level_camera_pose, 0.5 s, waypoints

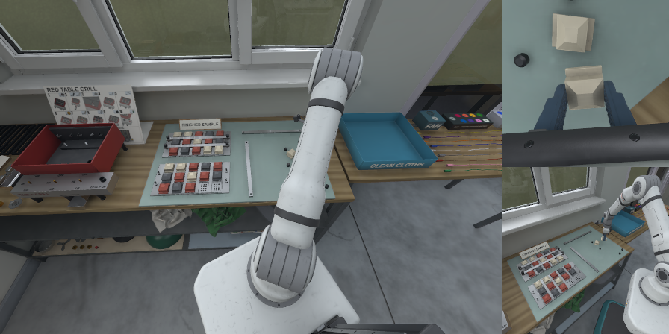R 264 718 663, 0 100 0, 68 0 73, 39. Base. Head -27 52. Camera 793, 0 79 62, 100 0 0
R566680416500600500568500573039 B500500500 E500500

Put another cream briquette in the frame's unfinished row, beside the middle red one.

R521675399500600500586500550031
